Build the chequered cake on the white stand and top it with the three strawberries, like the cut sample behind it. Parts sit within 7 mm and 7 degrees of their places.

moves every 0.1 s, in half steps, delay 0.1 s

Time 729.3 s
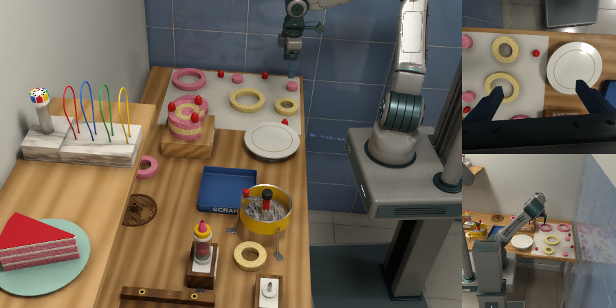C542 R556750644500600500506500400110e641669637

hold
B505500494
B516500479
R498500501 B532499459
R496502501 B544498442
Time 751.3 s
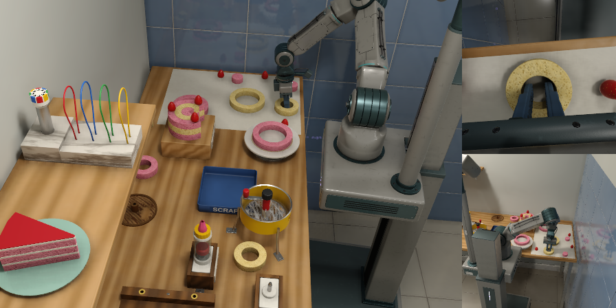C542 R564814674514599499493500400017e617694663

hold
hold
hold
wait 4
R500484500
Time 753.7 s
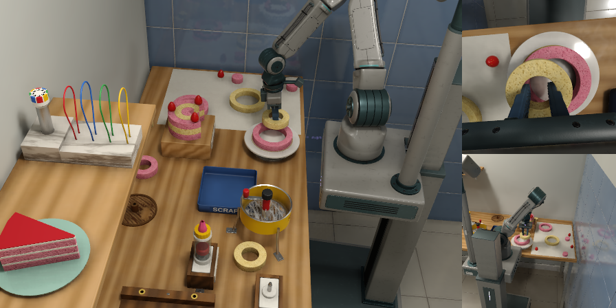C542 R547788618514599499493500400025e600669641

R492528477
R498518494e481506500
hold
hold
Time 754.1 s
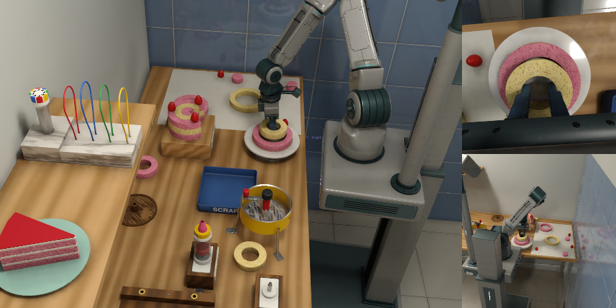C542 R545793613515599499493500400025e591672641

hold
hold
hold
hold
R500504500
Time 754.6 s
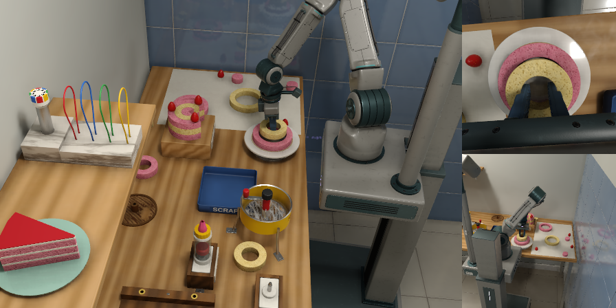C542 R545793613514599499493500400025e591671641

R500508500
R500512500
R501512502
R501512502
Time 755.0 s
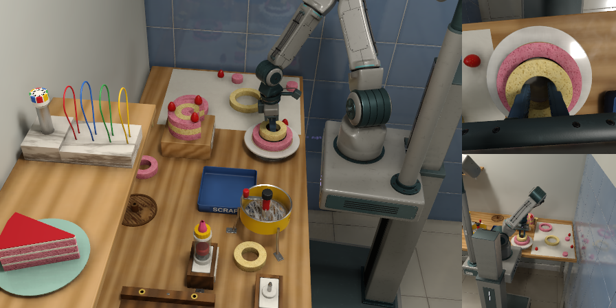C542 R545795613514599499493500400025e590672641

R500512500
R499512498
R500512500
R500512500
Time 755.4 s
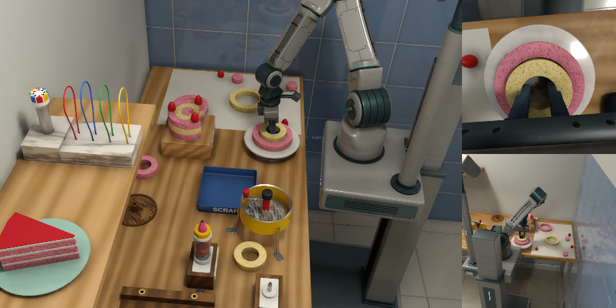C542 R545797613514599499493500400025e588674642

R500512500
R500512500
R500512500
R500510500
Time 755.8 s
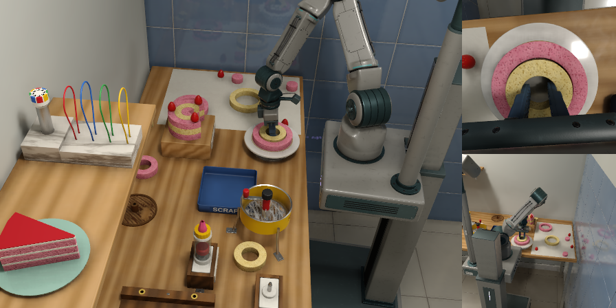C542 R545800613514599499493500400025e587675643

R500506500
hold
hold
R500500500500500500490
hold
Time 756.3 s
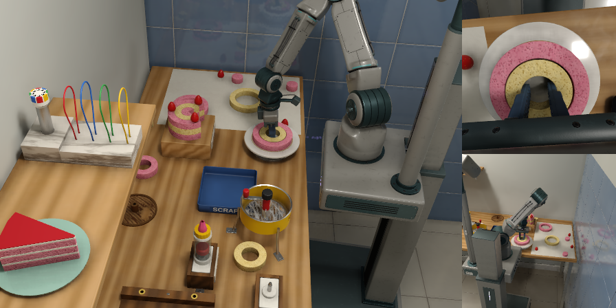C542 R545801613514599499493500400025e585676644

hold
hold
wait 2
R500482500
R501466504
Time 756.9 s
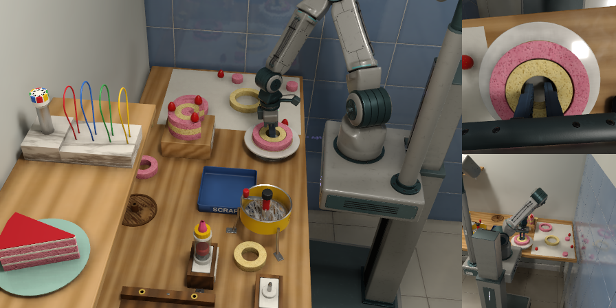C542 R545801613514599499493500400015e585676644

R508450531
R517446558500500500538
R525462589
R529484606
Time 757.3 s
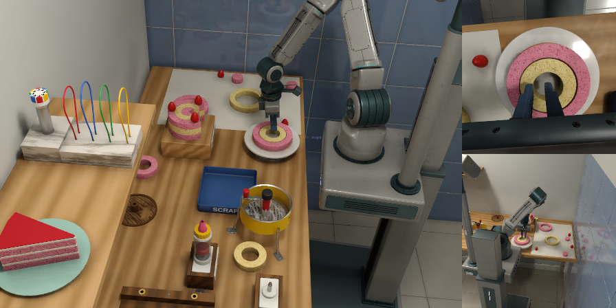C542 R547792619514599499493500400030e596671642

R530504614
R531510616
R530514614
R529514613502500499500e536526526
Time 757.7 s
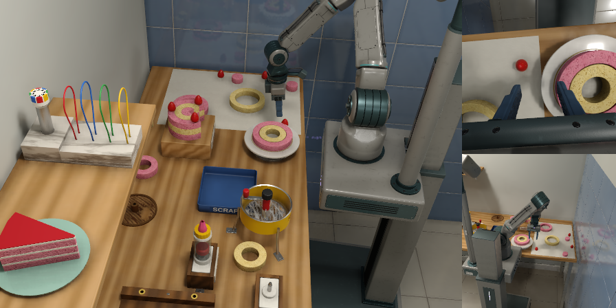C542 R553791641514599498493499400053e609674647

R529516613e533526524
R531514613
R531514613
R530514614
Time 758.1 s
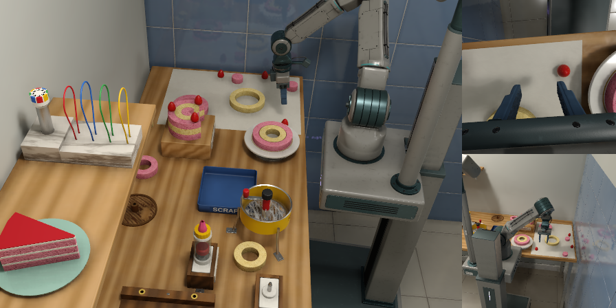C542 R559794663515599498493499400053e617680652

R529516613
R529516613
R530518612
R529524610
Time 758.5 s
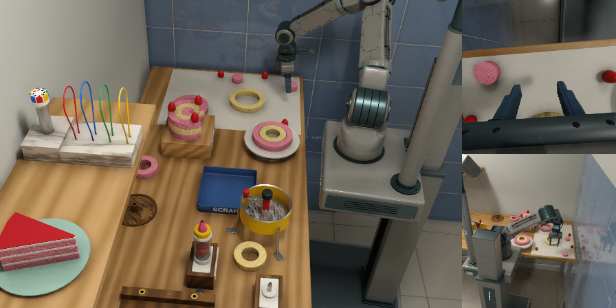C542 R565797686515599498493499400053e622689659

R524532599
R521540582
R514538553
R506532527
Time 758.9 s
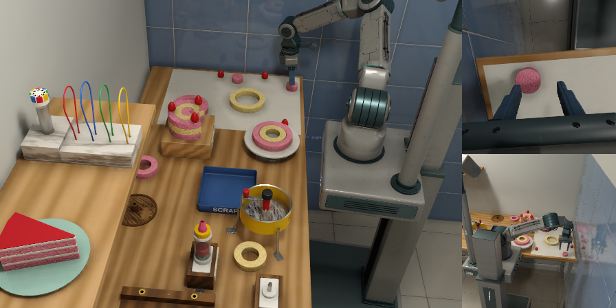C542 R571804706515599498493499400053e624700665

R500518507
R498506501
hold
hold
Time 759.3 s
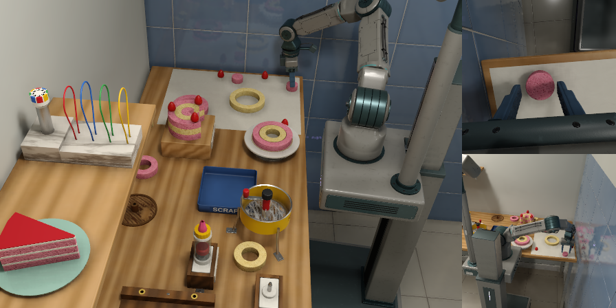C542 R572808710515599499493500400053e624704667

hold
R501502497
R502506496
R502510496
R502512499
R502512499
